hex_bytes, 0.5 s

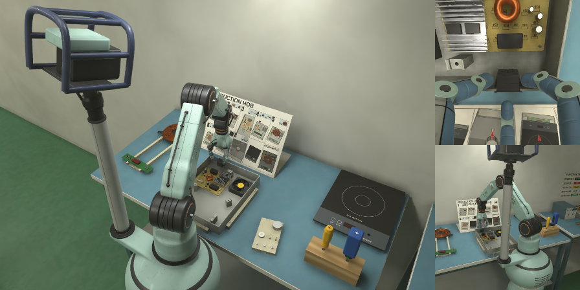R -31 1136 1254, -4 100 -8, -42 5 91, 41, tips 0 -29 146, 25 14 146, -25 14 146. Base. Camera 1201, -3 64 77, 100 4 0

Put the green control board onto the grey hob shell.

80E7F3702800800800B54800800800800800800800800800800800800
